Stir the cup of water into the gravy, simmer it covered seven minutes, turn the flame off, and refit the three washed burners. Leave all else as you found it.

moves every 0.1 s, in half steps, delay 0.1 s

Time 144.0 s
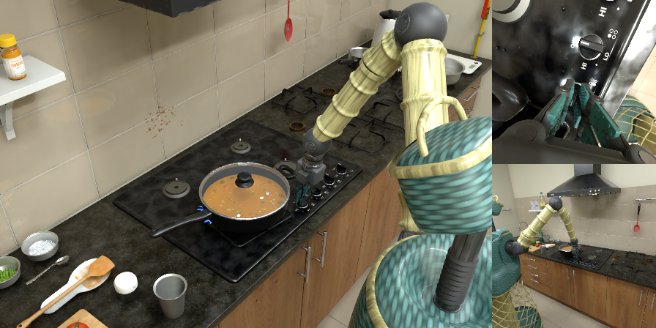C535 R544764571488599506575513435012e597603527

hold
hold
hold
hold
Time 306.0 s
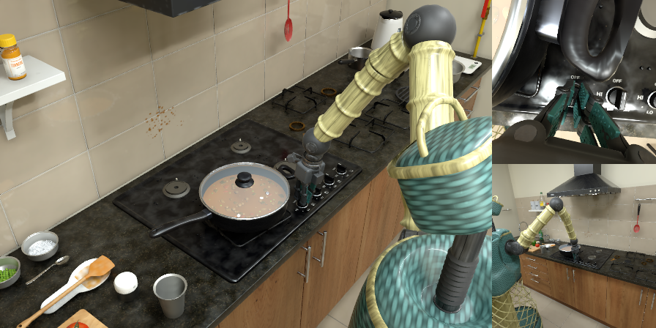C535 R543763571488599507580505560011e603605528

hold
hold
hold
hold
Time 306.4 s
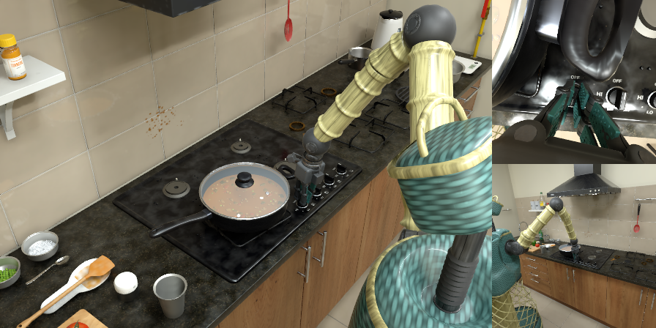C535 R543763571488599507580505560011e603605528

hold
hold
hold
hold
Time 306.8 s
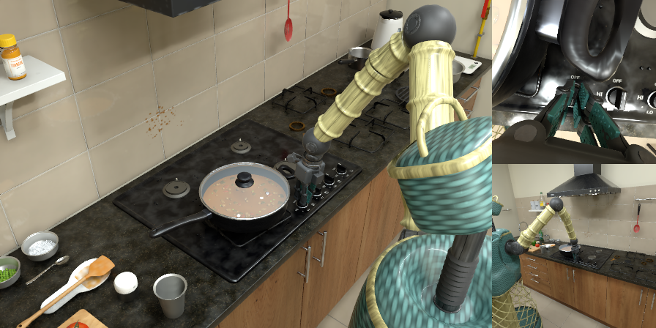C535 R543763571488599507580505560011e603605528

hold
hold
hold
hold
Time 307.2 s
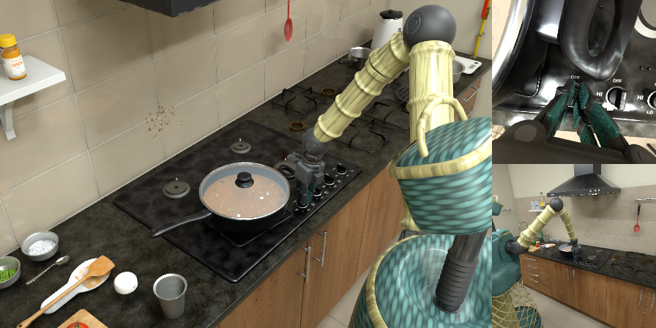C535 R543763571488599507580505560011e603605528

hold
hold
hold
hold
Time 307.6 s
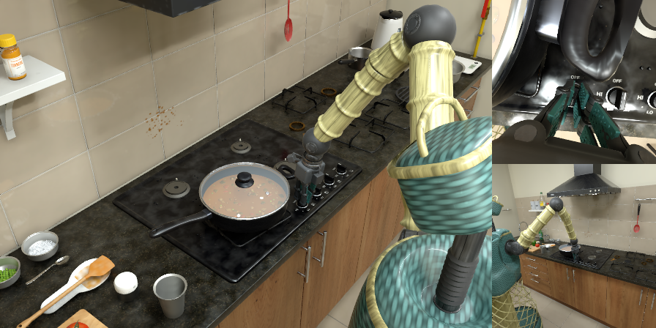C535 R543763571488599507580505560011e603605528

hold
hold
hold
hold
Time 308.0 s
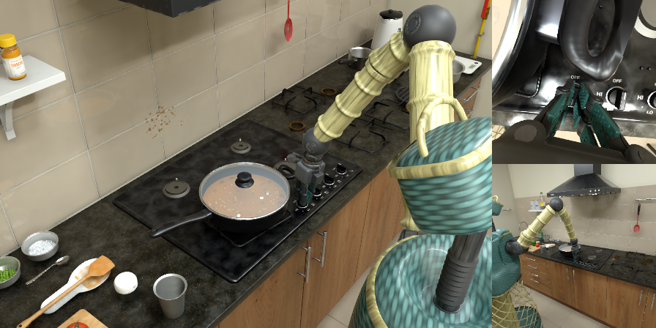C535 R543763571488599507580505560011e603605528

hold
hold
hold
hold
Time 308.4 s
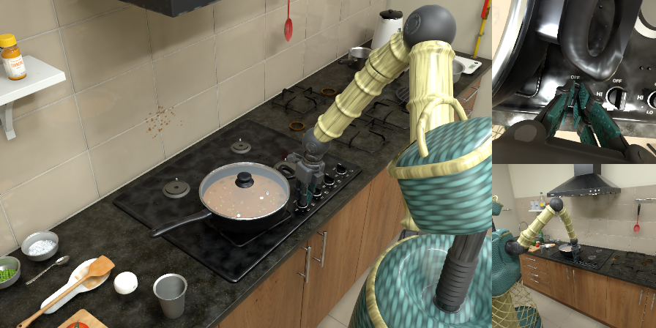C535 R543763571488599507580505560011e603605528

hold
hold
hold
hold
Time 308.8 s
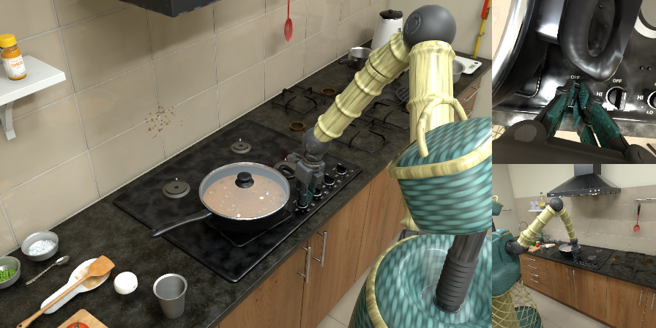C535 R543763571488599507580505560011e603605528

hold
hold
hold
hold
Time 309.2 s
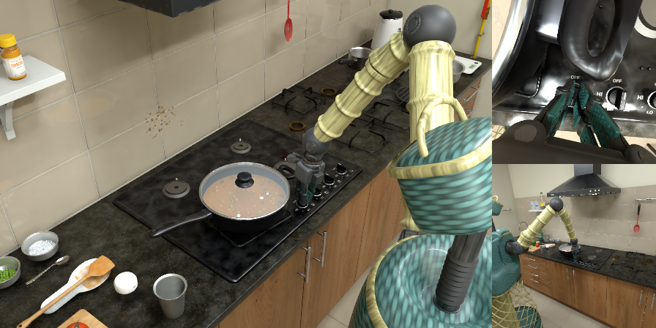C535 R543763571488599507580505560011e603605528

hold
hold
hold
hold
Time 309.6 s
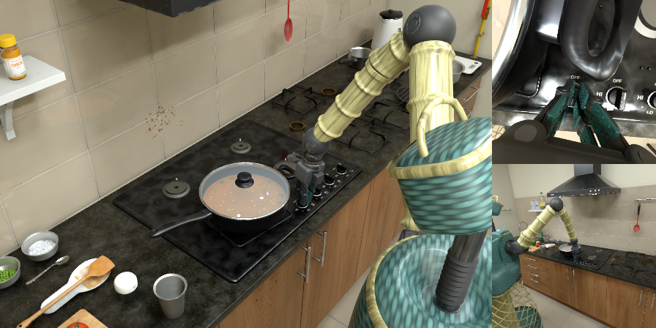C535 R543763571488599507580505560011e603605528

hold
hold
hold
hold
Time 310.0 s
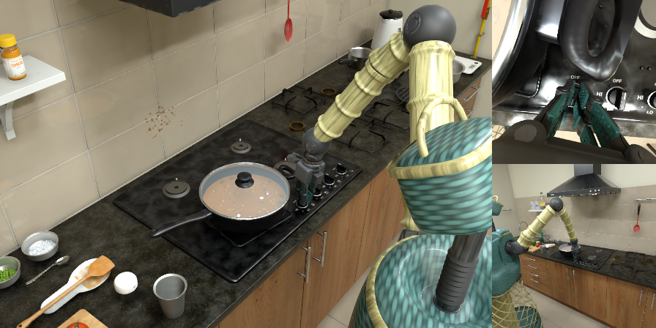C535 R543763571488599507580505560011e603605528

hold
hold
hold
hold
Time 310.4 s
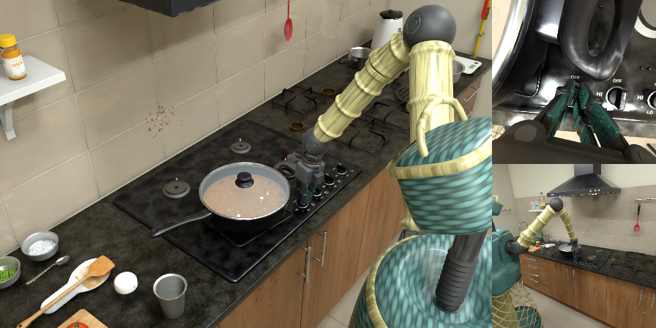C535 R543763571488599507580505560011e603605528

hold
hold
hold
hold
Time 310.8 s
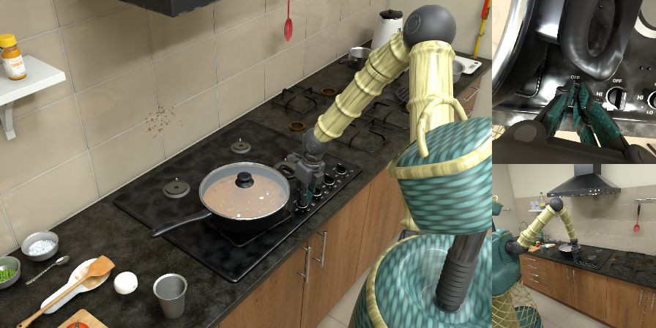C535 R543763571488599507580505560011e603605528

hold
hold
hold
hold
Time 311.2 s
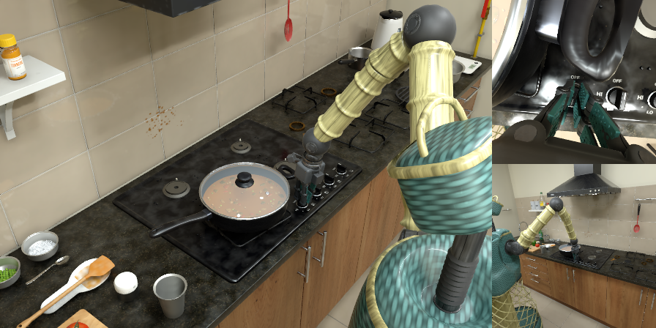C535 R543763571488599507580505560011e603605528

hold
hold
hold
hold
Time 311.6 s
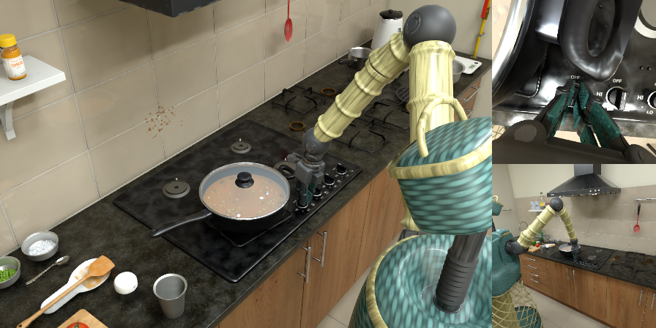C535 R543763571488599507580505560011e603605528

hold
hold
hold
hold
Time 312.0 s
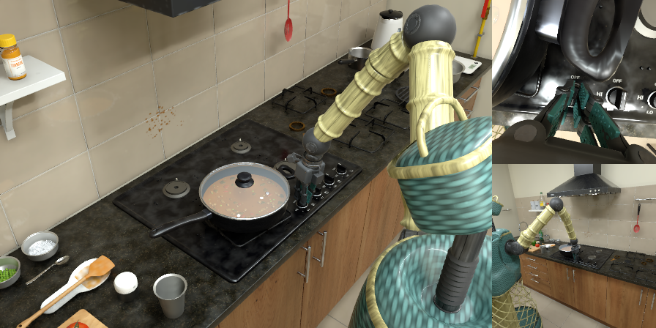C535 R543763571488599507580505560011e603605528

hold
hold
hold
hold
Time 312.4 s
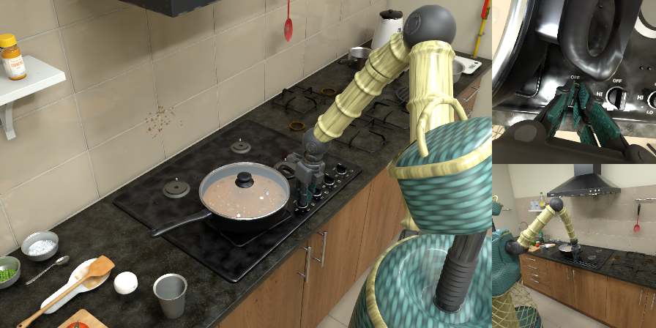C535 R543763571488599507580505560011e603605528

hold
hold
hold
hold
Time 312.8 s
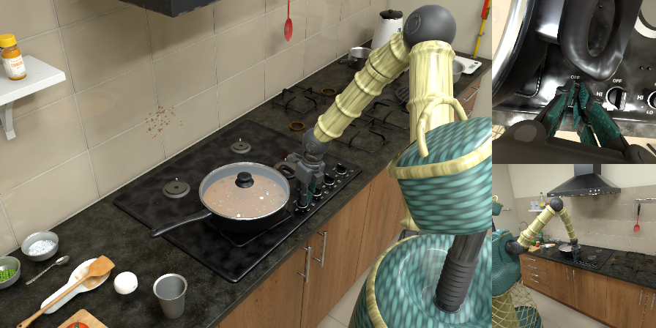C535 R543763571488599507580505560011e603605528

hold
hold
hold
hold
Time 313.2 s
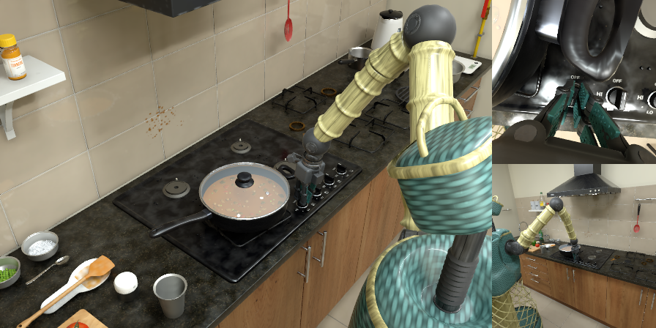C535 R543763571488599507580505560011e603605528

hold
hold
hold
hold
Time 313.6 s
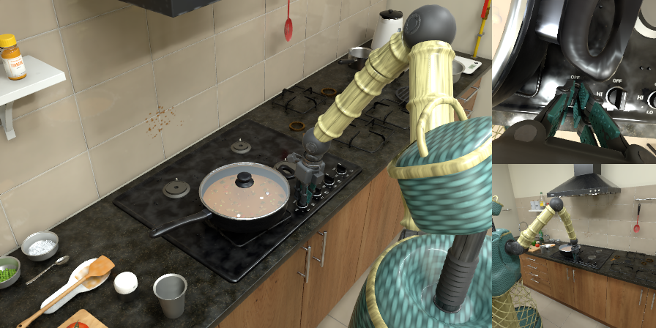C535 R543763571488599507580505560011e603605528

hold
hold
hold
hold
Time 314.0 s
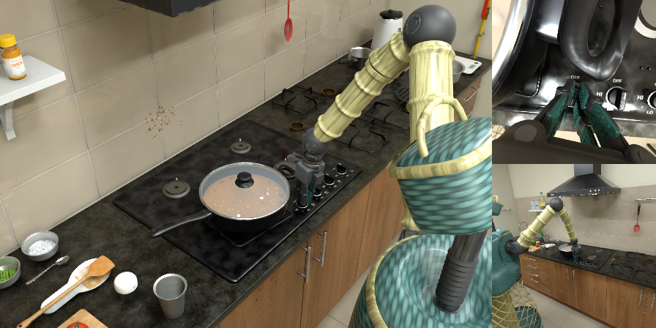C535 R543763571488599507580505560011e603605528

hold
hold
hold
hold
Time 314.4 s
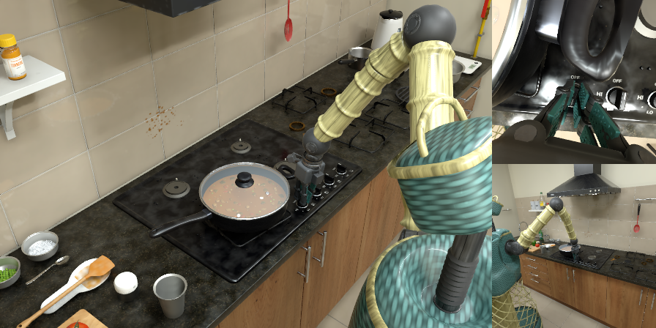C535 R543763571488599507580505560011e603605528

hold
hold
hold
hold
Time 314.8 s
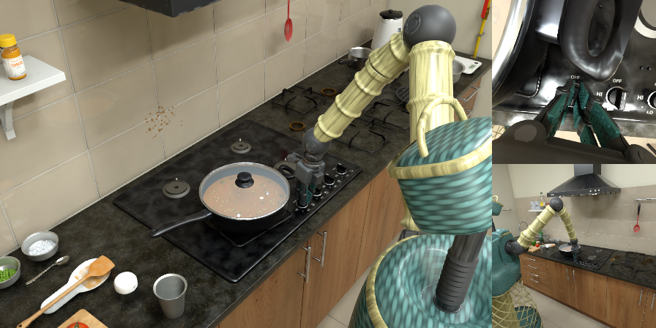C535 R543763571488599507580505560011e603605528

hold
hold
hold
hold
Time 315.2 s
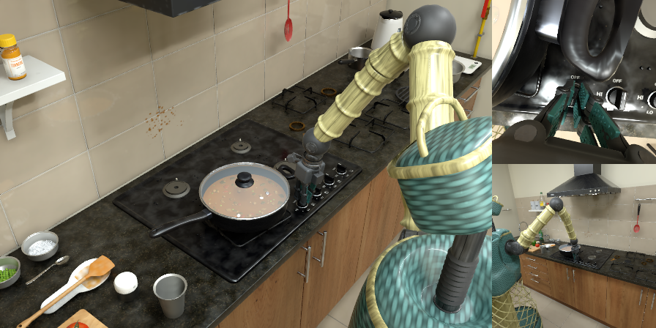C535 R543763571488599507580505560011e603605528

hold
hold
hold
hold
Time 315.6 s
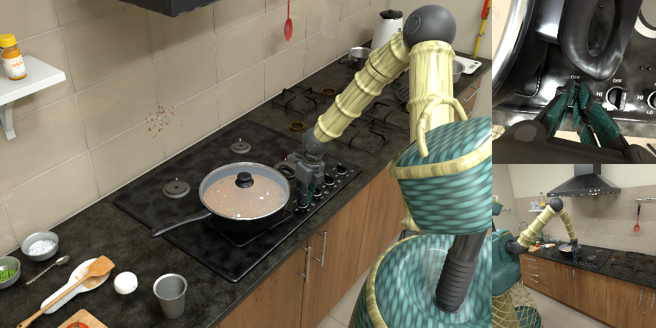C535 R543763571488599507580505560011e603605528

hold
hold
hold
hold
